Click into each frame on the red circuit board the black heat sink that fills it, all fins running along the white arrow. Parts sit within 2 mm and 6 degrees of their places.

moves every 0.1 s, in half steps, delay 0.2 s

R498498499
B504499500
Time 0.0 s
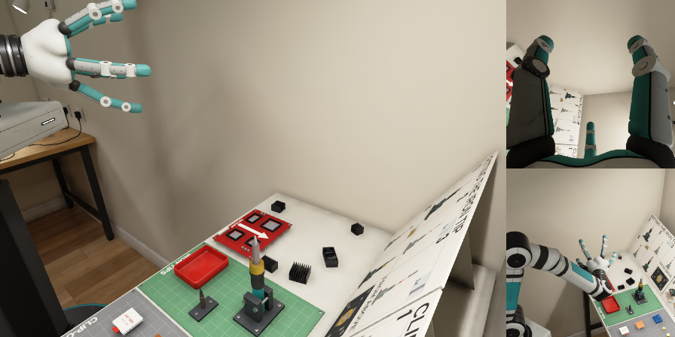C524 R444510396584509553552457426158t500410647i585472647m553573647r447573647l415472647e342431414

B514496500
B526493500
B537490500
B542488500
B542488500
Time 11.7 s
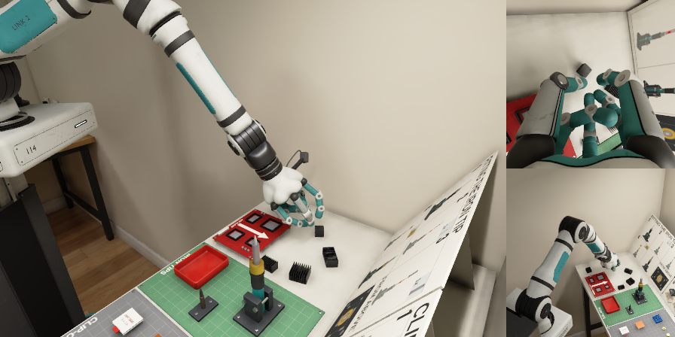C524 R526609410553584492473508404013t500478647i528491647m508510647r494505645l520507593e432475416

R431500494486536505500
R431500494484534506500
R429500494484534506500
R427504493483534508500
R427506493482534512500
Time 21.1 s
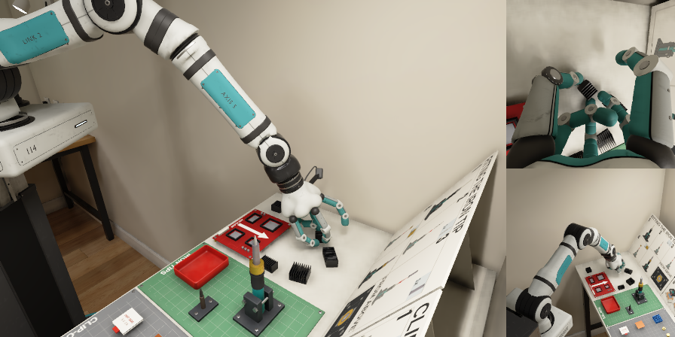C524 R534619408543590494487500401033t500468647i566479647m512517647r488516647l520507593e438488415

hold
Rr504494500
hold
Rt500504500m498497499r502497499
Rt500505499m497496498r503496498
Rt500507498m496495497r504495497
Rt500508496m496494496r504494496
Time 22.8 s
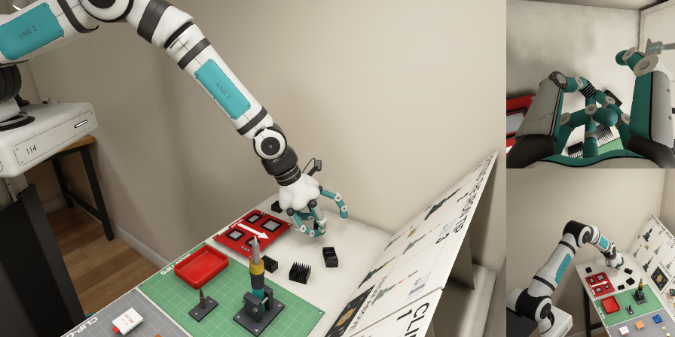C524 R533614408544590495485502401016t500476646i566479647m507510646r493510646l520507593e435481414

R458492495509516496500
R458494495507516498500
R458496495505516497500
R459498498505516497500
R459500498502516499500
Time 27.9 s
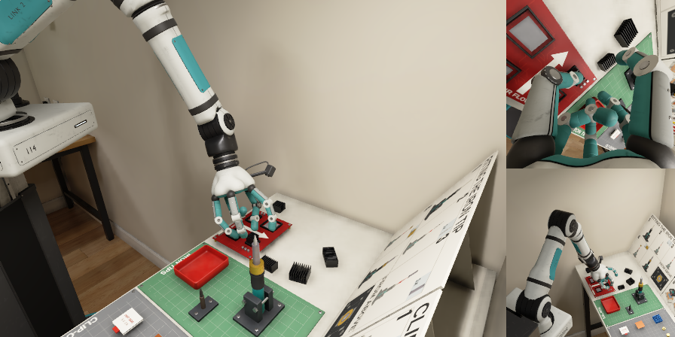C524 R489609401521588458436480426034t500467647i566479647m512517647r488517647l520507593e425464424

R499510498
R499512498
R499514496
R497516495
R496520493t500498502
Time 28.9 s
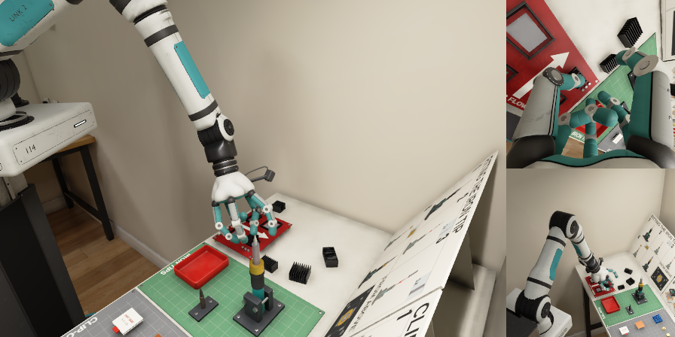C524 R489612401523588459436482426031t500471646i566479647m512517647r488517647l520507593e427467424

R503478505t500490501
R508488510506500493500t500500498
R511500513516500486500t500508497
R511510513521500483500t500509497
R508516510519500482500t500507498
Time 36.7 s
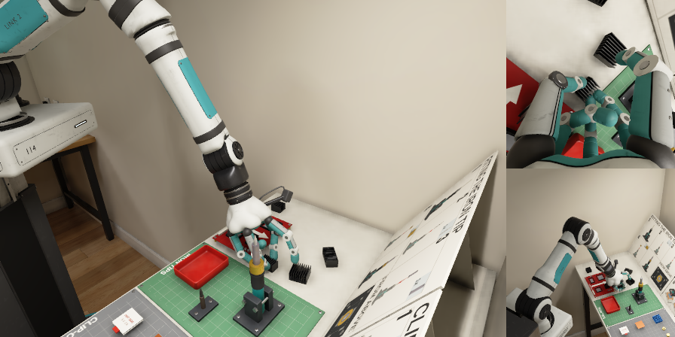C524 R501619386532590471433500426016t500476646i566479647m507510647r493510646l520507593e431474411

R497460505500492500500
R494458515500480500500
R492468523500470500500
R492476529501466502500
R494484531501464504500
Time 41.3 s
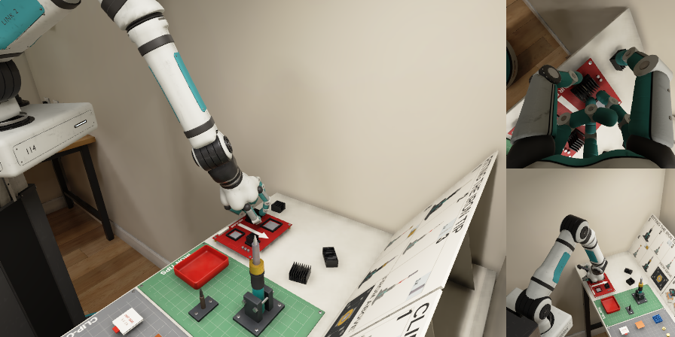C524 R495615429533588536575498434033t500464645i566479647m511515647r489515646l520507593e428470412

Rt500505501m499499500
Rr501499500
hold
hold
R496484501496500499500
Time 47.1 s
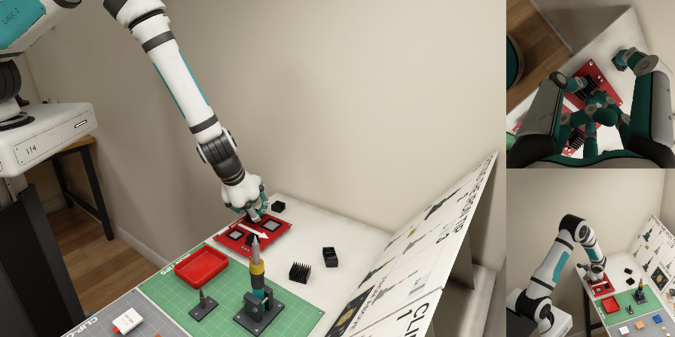C524 R495615430529590533575500434019t500475646i566479647m507511646r492511646l520507593e428469413

Rm501501501r500501501
Rt500488503m500499500r501499500
Rt500497502
hold
hold
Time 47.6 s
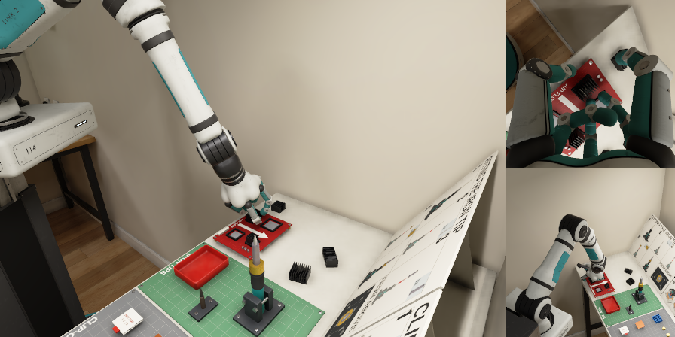C524 R495615429529590533575500434045t500451645i566479647m512517647r488518647l520507593e428469413

hold
R500480494
R504460485
R514458460
R525468436500502500500
R528480431499512502500
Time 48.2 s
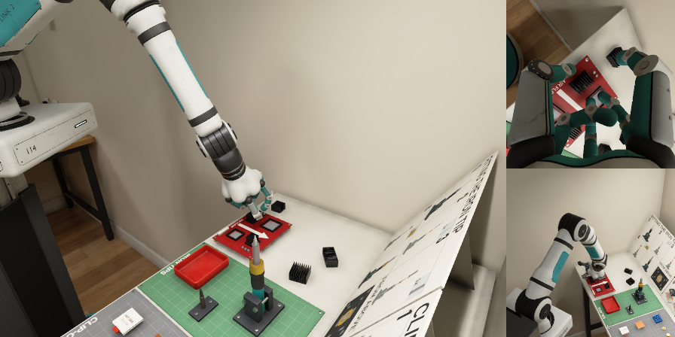C524 R496610427529590533575500434044t500451647i566479647m512517647r488517647l520507593e426466412

R526492439499524502500
R521498450498530501500
R515498458498534501500
R514496462497536503500
R513496464497536503500
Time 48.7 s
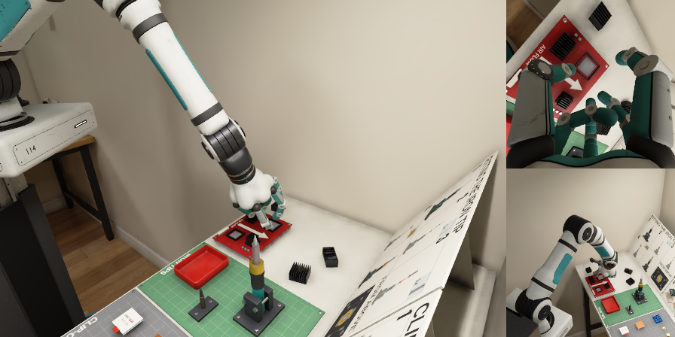C524 R503607411533591527562500422044t500451647i566479647m512517647r488517647l520507593e425466406

R515498465497536503500
R513498466497536503500
R512498468498536501500
R512498468499536502500
R512498468499536504500
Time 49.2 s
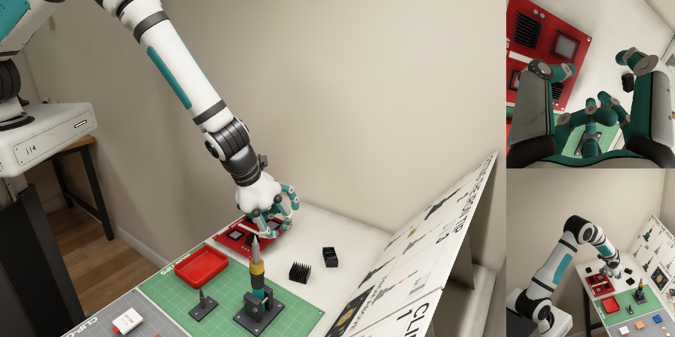C524 R508607401536592513532500405044t500451647i566479647m512517647r488517647l520507593e425466405

R513498466499536504500
R512498468499536504500
R513498466499536504500
R513500466501536504500
R513500464501536504500
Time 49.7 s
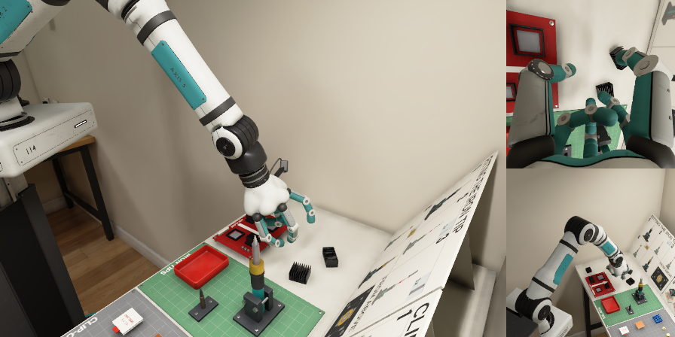C524 R512606392535594500500500400044t500451647i566479647m512517647r488517647l520507593e426468405

R516500461499536504500
R516500461499536502500
R516506463501532502500
R513512466501526502500
R507508479
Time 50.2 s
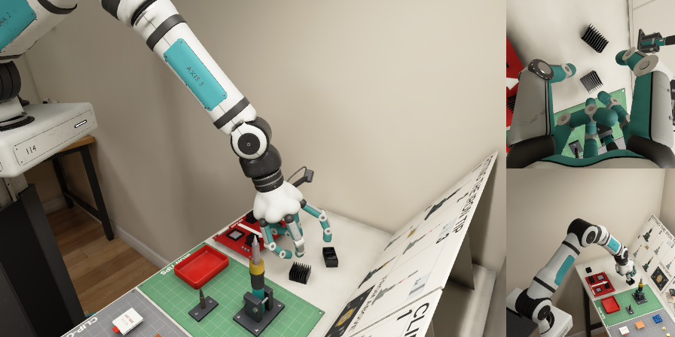C524 R516607382530595490467500406044t500451647i566479647m512517647r488517647l520507593e429472403

R500502492500504500500
hold
hold
R496508493
R493520488
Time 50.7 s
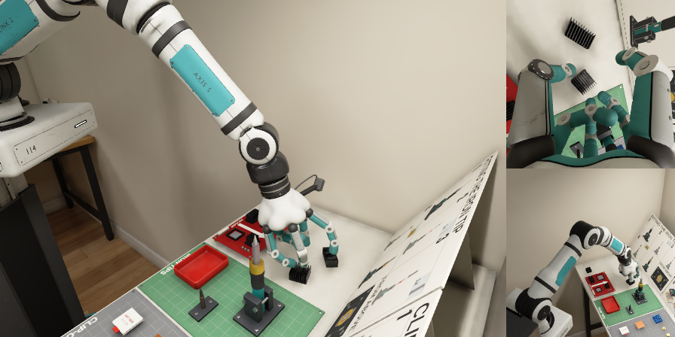C524 R518609378528595488459500409044t500451647i566479647m512517647r488517647l520507593e431476402

R493532488500502500500
R495538495
R496532499
R498522499
R498510499
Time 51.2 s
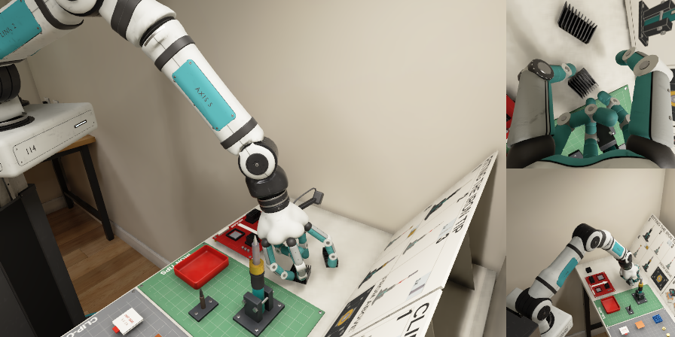C524 R517617376528595487458500409044t500451647i566479647m512517647r488517647l520507593e432480400

hold
hold
hold
Rt500510500m495493500r505493500
hold
hold
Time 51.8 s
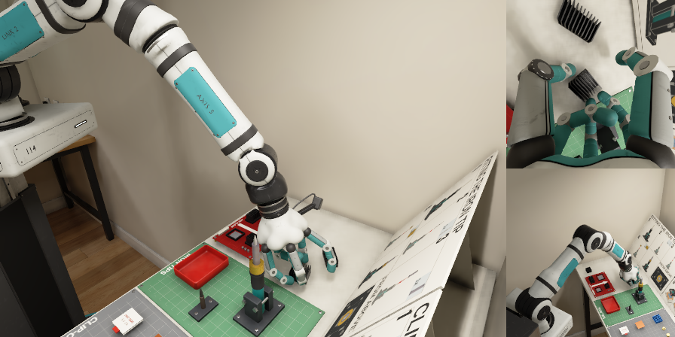C524 R517619376528595487458500409044t500451647i566479647m512517647r488517647l520507593e433483400

hold
Rt500503500m498497499r502497499
Rt500505499m498496499r502496498
Rt500507499m497495498r503495497
Rt500508498m497494497r503494496
Rt500509497m497494496
Rt500510496m497494495r503493495
hold
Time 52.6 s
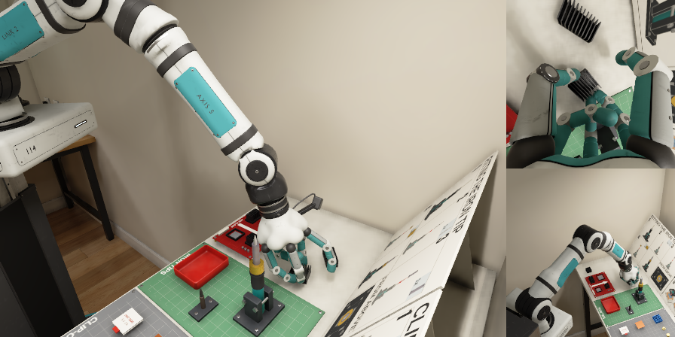C524 R517619376528595487458500409027t500460647i566479647m507510648r493510647l520507593e433483400

hold
R498478501500496500500
R497460505500492500500
R495454517501480498500
R492462531501470498500
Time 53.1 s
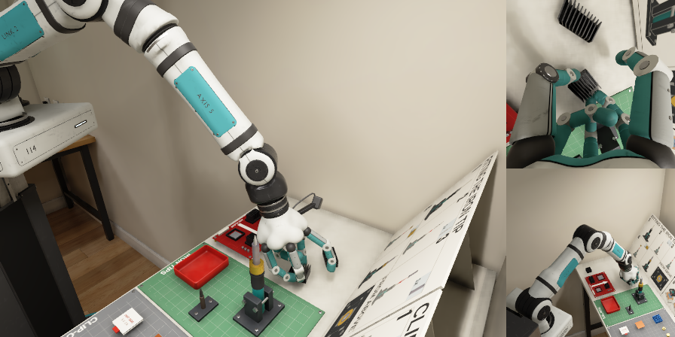C524 R517618377528595488459500409027t500461646i566479647m507510646r493510646l520507593e433481400

R490474537500464500500
R490484539500464500500
R490492539502464501500
R490492539502464501500
R490496539500464500500
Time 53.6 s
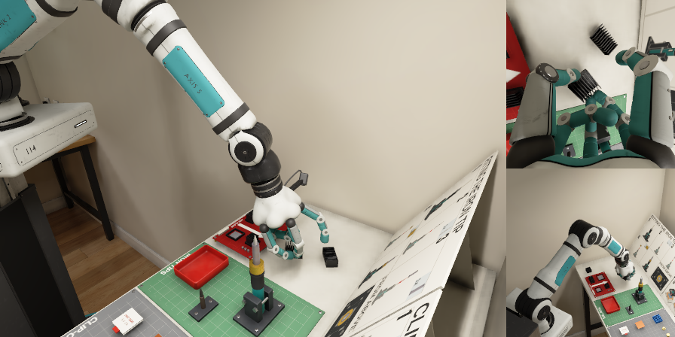C524 R515609385531595495485500401027t500461646i566479647m507510646r493510646l520507593e429473403

R490498537500464500500
R491498535502464501500
R491498535502464501500
R491498535500464500500
R491498535500464500500
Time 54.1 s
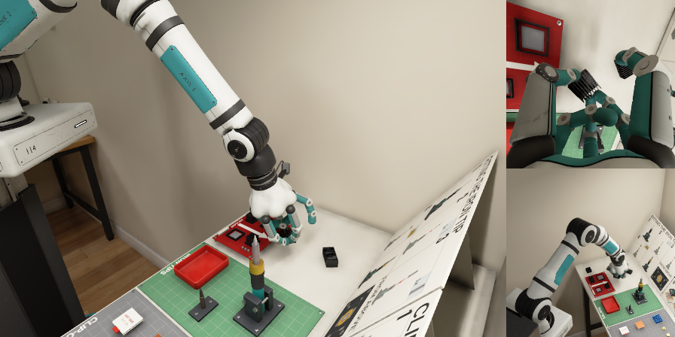C524 R513609395531595505515500401027t500461646i566479647m507510646r493510646l520507593e429472405

R490498537502464501500
R490498539502464499500
R490498539501464498500
R491500541500464500500
R491502543502464501500
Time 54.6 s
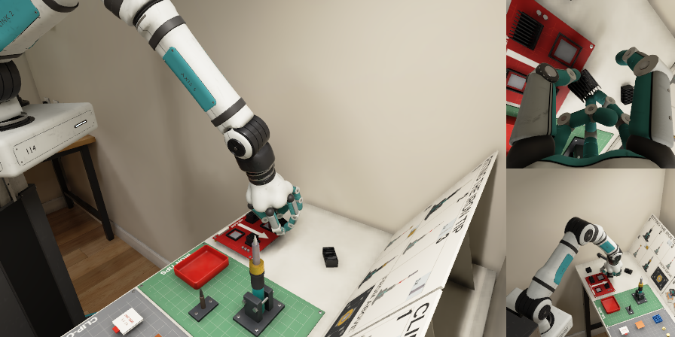C524 R511609406527595517550501414027t500461646i566479647m507510646r493510646l520507593e429471407

R490508545502466501500
R490516537500474500500
R491522525500486500500
R495514513502494501500
hold
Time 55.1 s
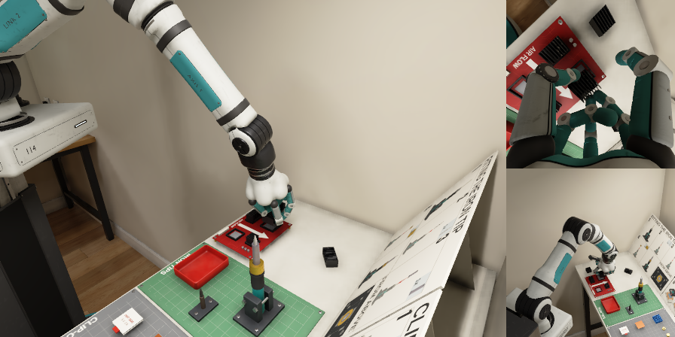C524 R509611418520595524574501433027t500461646i566479647m507510646r493510646l520507593e431473410

hold
hold
hold
R499502498499500502500
R499504498
R498506499
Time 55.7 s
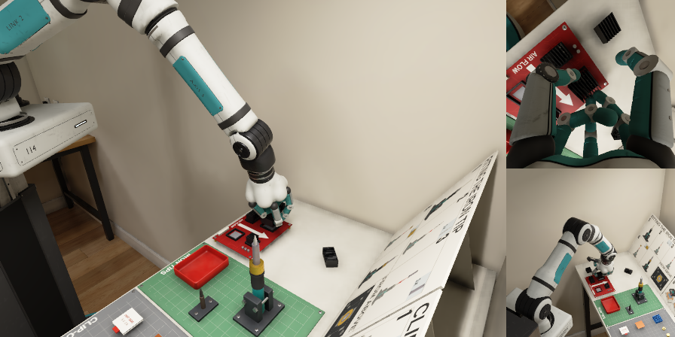C524 R508613420519595525576502435027t500461646i566479647m507510646r493510646l520507593e431475411

R498504499
R498504499
R499502498
R499502498
R498502499
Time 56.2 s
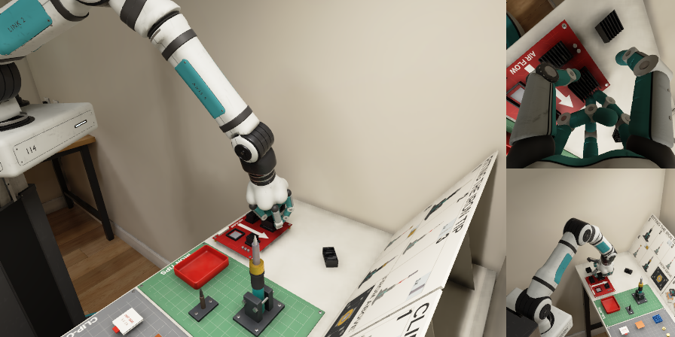C524 R508615420519595525576502435027t500461646i566479647m507510646r493510646l520507593e432476411

hold
hold
Rt500488500m505507500r495507500
Rt500480499
Rt500479499
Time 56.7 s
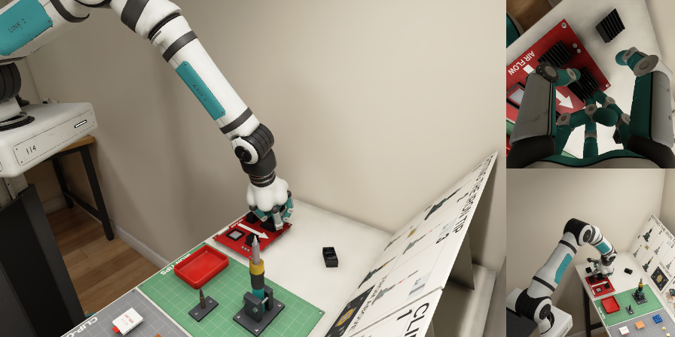C524 R509616420519595525576502435027t500461646i566479647m507510646r493510646l520507593e433477411

Rt500492500m504506501r496506501
R496498499t500502501m502502501r499502501
Rt500507501m500500501
Rm499499500r501499500
hold
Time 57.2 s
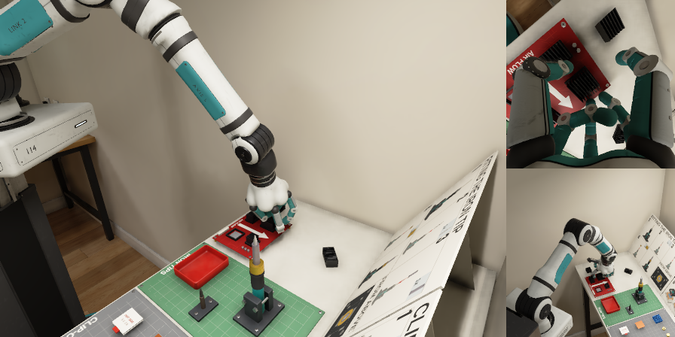C524 R509616420519595525576502435049t500447646i566479647m513518646r487518646l520507593e433477411

Rt500502500
Rm500499500r500499500
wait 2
R496482499495502495500
R496466501490502489500
R501462496488502484500
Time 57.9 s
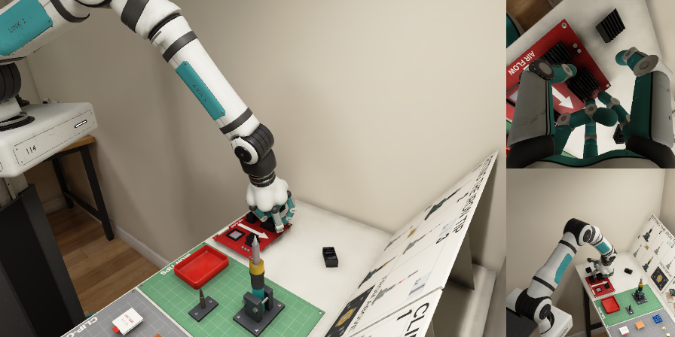C524 R508615420519595524576502435043t500453647i566479647m512517646r488517646l520507593e433477411

R509470490484500481500
R519480484484500481500
R522488479487500486500
R518496480494500492500
R509504488
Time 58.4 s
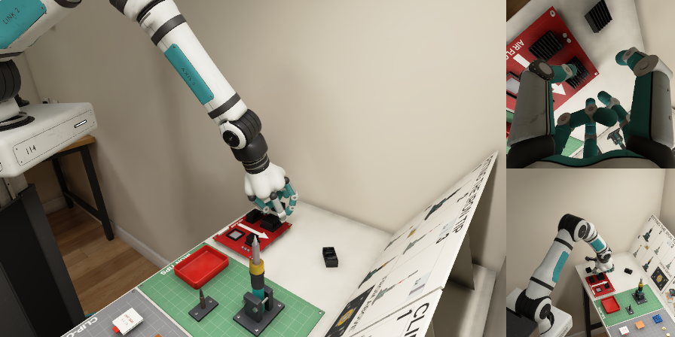C524 R512608417533594512574482435043t500453647i566479647m512516646r488516646l520507593e428469414

R503508495
R499510498
R498514499
R500516500
R501522498498500499500t500499501
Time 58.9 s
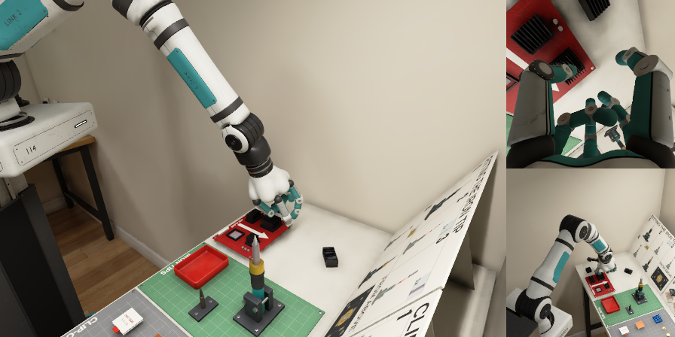C524 R514610415535593511574479436043t500453646i566479647m512516646r488516646l520507593e429471413

R502526499
R502524499
R502520499
R501506498
R499488498
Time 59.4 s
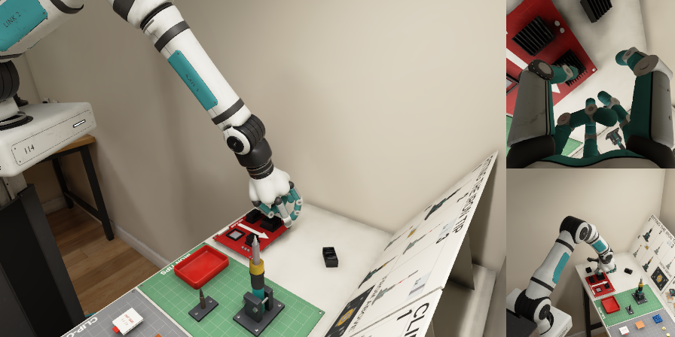C524 R514611415533593512574482436041t500455645i566479647m512516646r488516646l520507593e430472413

R496480499
R491476504499500498500
R480486511507500506500
R475502518515500514500
R477514517518500519500
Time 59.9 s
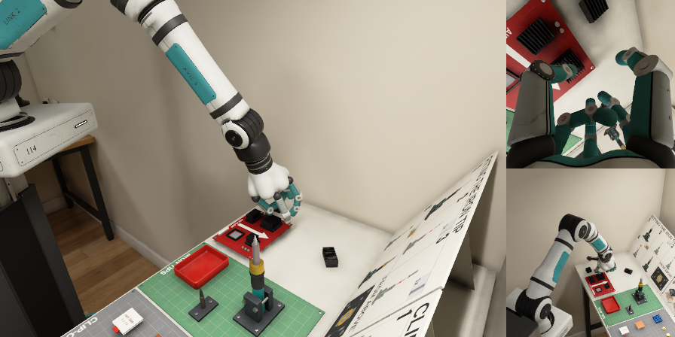C524 R513608415534593511574480436043t500453647i566479647m512516646r488516646l520507593e428469414

R482520512516500519500
R490524506511500513500
R496524501
R497522497
R499518498
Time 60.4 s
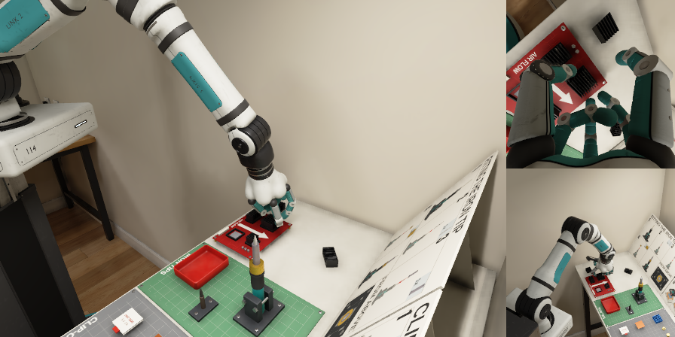C524 R508612420520595523575500434043t500453647i566479647m512516646r488516646l520507593e431473412

hold
hold
hold
hold
Rt500510500m495493500r505493500
Rt500509500
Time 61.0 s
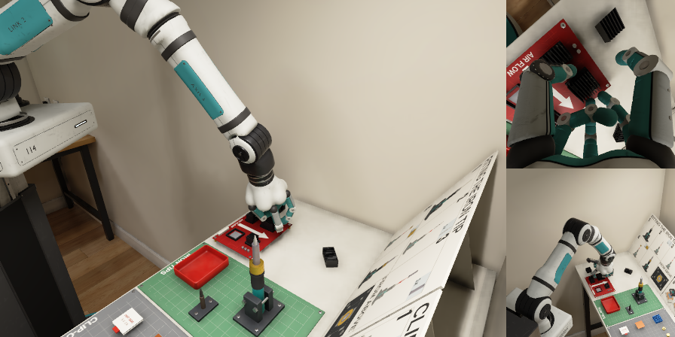C524 R508616420520595523575500434043t500453647i566479647m512516646r488516646l520507593e432476412

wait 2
Rt500503499m497496499r502497499
Rt500504498m497495498r503495499
Rt500506497m496494497r504494498
R496500499t500507497m496493496r505493497
Rt500508497m496493495r505493495
Rt500510497r504493495
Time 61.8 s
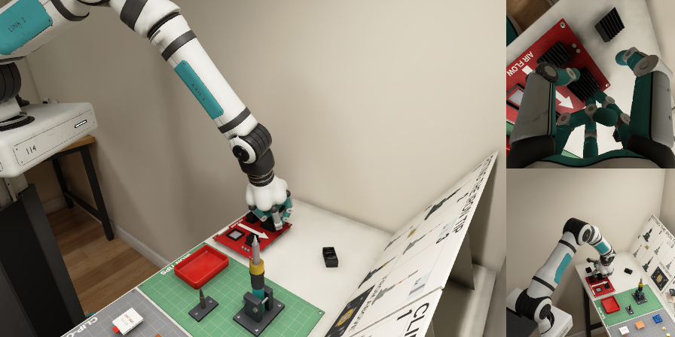C524 R508616420520595523575500434027t500460646i566479647m507510647r493511648l520507593e432476411

hold
R498498499
hold
R498494499
R498492499
R498492499
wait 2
Rt500490500m505506500r495506500
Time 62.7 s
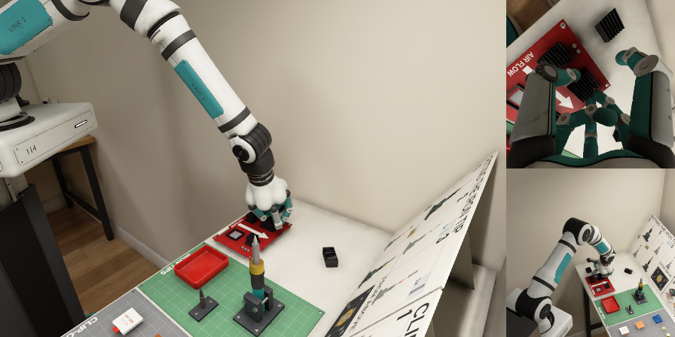C524 R508615420520595523575500434027t500461646i566479647m507511647r493511647l520507593e432476412

Rt500482499
Rt500479499m505507500r495507500
Rt500491500m504505501
Rt500503501m501501500r499501500
Rt500509502
Rt500508501r501499500
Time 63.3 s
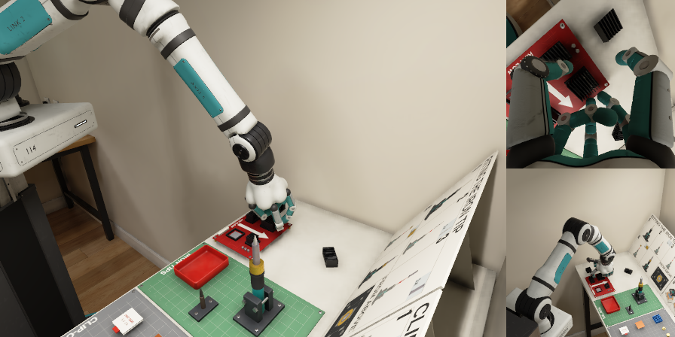C524 R509615420521595523575500434048t500445645i566479647m512517647r488517647l520507593e432476412

hold
Rr500499500
hold
hold
R497478503
R498460514501500498500
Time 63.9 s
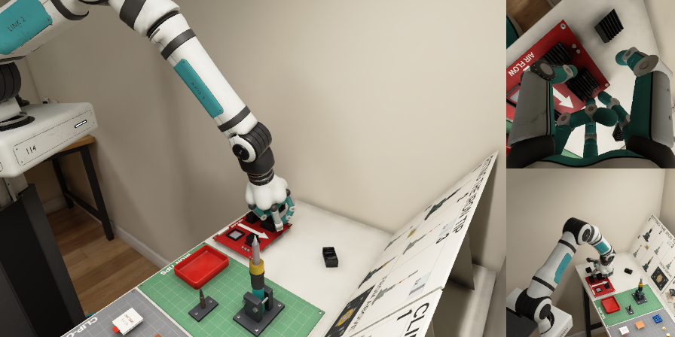C524 R508615420520595523575500434042t500454647i566479647m512517647r488516647l520507593e432476412

R503458542505498495500
R506468572508496492500
R510482587511494490500
R510496589513494491500
R506510572510496492500
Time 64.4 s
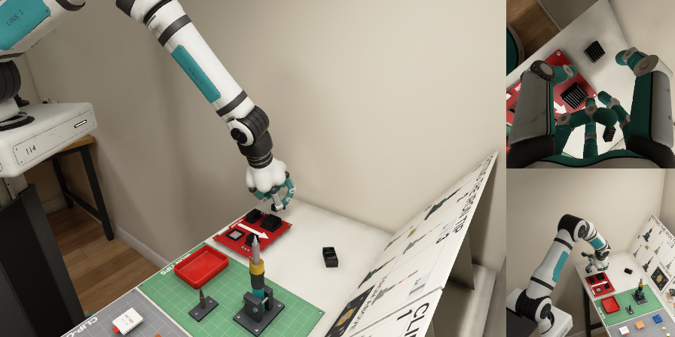C524 R509607429523594527576499435042t500454647i566479647m512517647r488516647l520507593e429470416

R504514549508498494500
R502508523
hold
R498498499
hold
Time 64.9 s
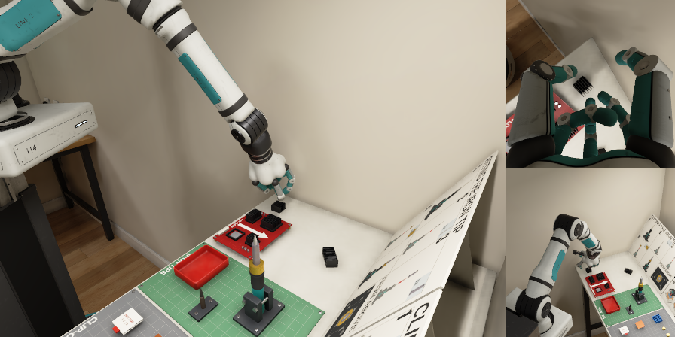C524 R512609446528590534578500437042t500454647i566479647m512517647r488516647l520507593e431473422

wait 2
R504506493
R509518488
R509530488
R504538493
R499532496
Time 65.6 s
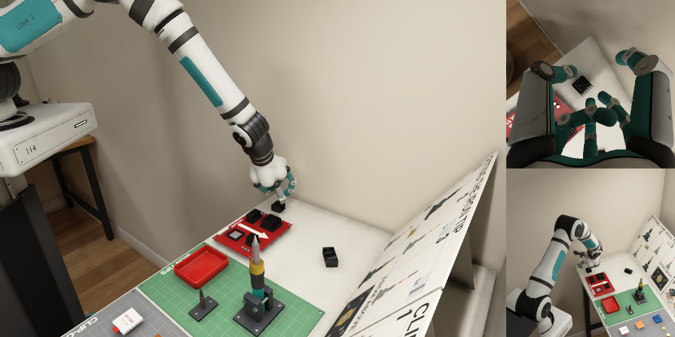C524 R513611445528590534578500438042t500454647i566479647m512517647r488516647l520507593e432475422

R497524497
R499510498
hold
hold
hold
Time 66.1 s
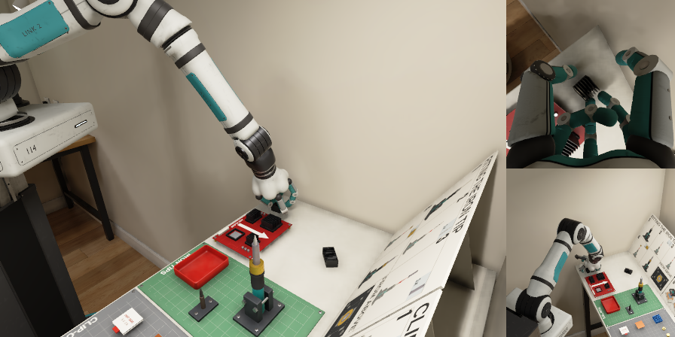C524 R514619444527590534578500438042t500454647i566479647m512517647r488516647l520507593e435481421

Rt500511500m496493500r505494500
Rt500516500
Rm496494500
Rr502497499
Rm498498500r501498499
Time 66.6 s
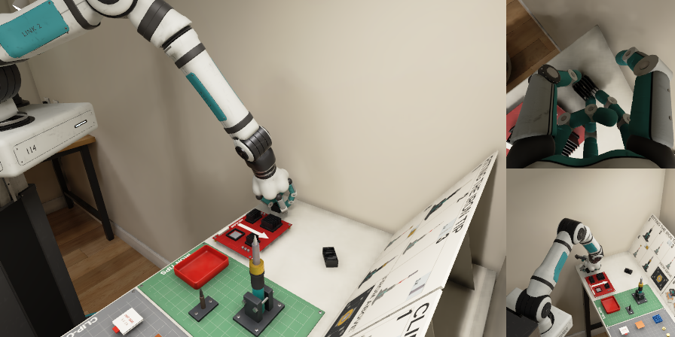C524 R514619444528590534578500437027t500466647i566479647m509512647r492512647l520507593e435481421

Rt500504499m498497499r502496498
Rt500506498m497495498r502495497
Rt500507498m496494497r503494497
Rt500508497m496494496r503493496
Rt500509496m497494496
Rt500510495m497494495r503493496
hold
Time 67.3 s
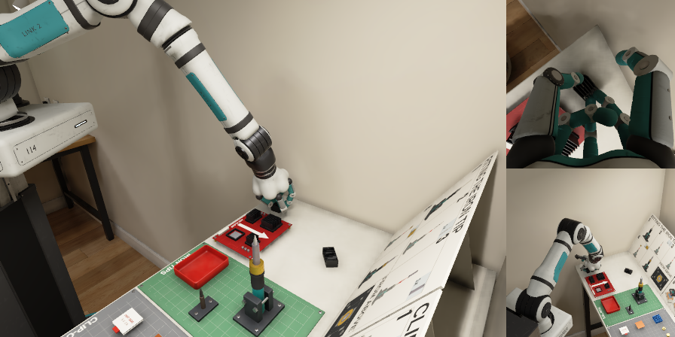C524 R514619444528590534578500437022t500468647i566479647m507510647r493510647l520507593e435481421

R497494497
R497476497
R493456494
R476444475
R456444453
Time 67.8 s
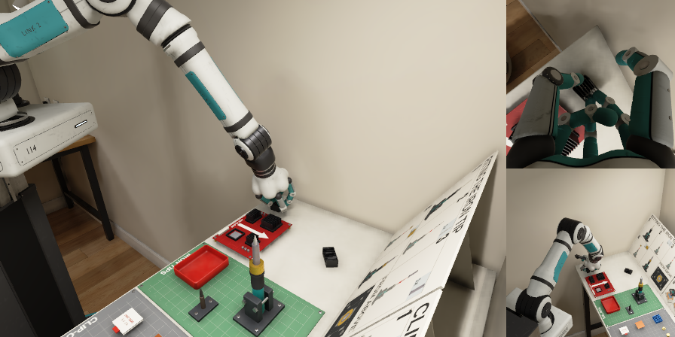C524 R514617444528590534578500437021t500469646i566479647m507510646r492510647l520507593e434479421

R441460435
R430482422501502502500
R425496416
R426500419499502502500
R429508424499502502500
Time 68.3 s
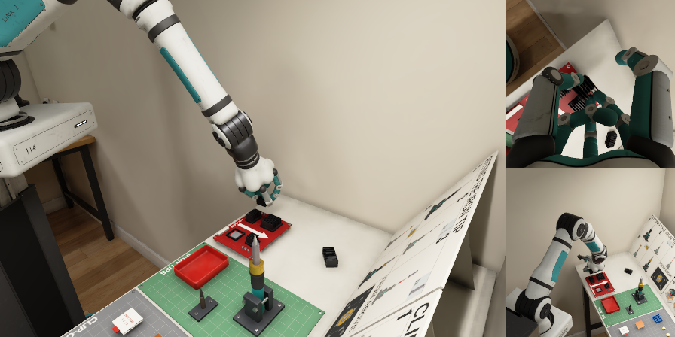C524 R502606431528590534578500437021t500469646i566479647m507510646r493510647l520507593e426466414

R437518432
R458530454
R479534478
R491524494
hold
